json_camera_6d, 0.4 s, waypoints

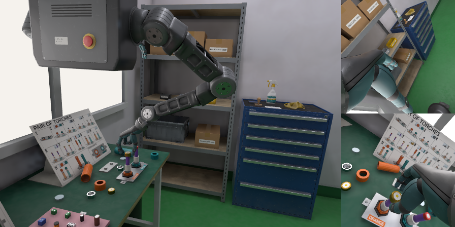R -208 184 1077, -7 99 16, -97 -10 23, 41, tips 15 19 125, 24 75 125, 6 74 125, -10 41 65. L -216 -378 1482, -5 97 23, -77 11 -63, 96, tips 15 12 123, 21 -106 124, 4 -106 125, -13 -107 122. Base. Camera 563, 4 -97 -22
{"right": {"position": [-0.208, 0.184, 1.077], "rotation": [-0.240, 0.137, -0.961, -0.969, -0.100, 0.227], "gripper": 0.041, "thumb": [0.015, 0.019, 0.125], "index": [0.024, 0.075, 0.125], "middle": [0.006, 0.074, 0.125], "ring": [-0.010, 0.041, 0.065]}, "left": {"position": [-0.216, -0.378, 1.482], "rotation": [0.638, 0.207, -0.742, -0.768, 0.107, -0.631], "gripper": 0.096, "thumb": [0.015, 0.012, 0.123], "index": [0.021, -0.106, 0.124], "middle": [0.004, -0.106, 0.125], "ring": [-0.013, -0.107, 0.122]}, "base": [0.000, 0.000, 0.000]}

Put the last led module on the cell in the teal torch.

{"right": {"position": [-0.226, 0.202, 1.024], "rotation": [0.027, 0.185, -0.982, -0.999, -0.038, -0.034], "gripper": 0.041, "thumb": [0.015, 0.019, 0.125], "index": [0.024, 0.075, 0.125], "middle": [0.006, 0.074, 0.125], "ring": [-0.010, 0.041, 0.066]}, "left": {"position": [-0.216, -0.377, 1.482], "rotation": [0.638, 0.207, -0.742, -0.768, 0.107, -0.631], "gripper": 0.096, "thumb": [0.015, 0.012, 0.123], "index": [0.021, -0.106, 0.124], "middle": [0.004, -0.106, 0.125], "ring": [-0.013, -0.107, 0.122]}, "base": [0.000, 0.000, 0.000]}
